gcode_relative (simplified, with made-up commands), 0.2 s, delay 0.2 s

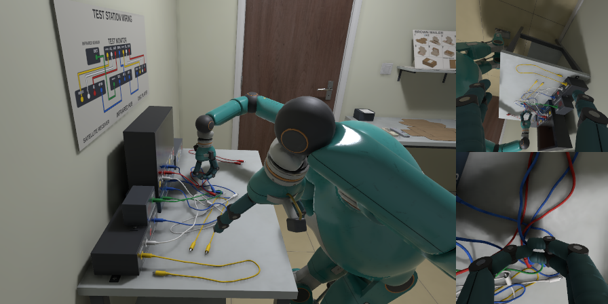R 492 -242 46, -4 4 -100, -77 -64 1, 0, tips 0 -8 130, 12 1 130, -12 3 131. L 350 386 298, 12 -41 -90, 96 26 1, 126, tips 0 75 145, 12 -74 147, -12 -74 147. Base. Camera 418 820 613, -1 -92 -38, -100 0 4

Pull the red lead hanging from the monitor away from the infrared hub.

T1 G91 G1 X-15.7 Y-17.4 Z10.2 A-0.1 B0.4 C-1.8 S0.4
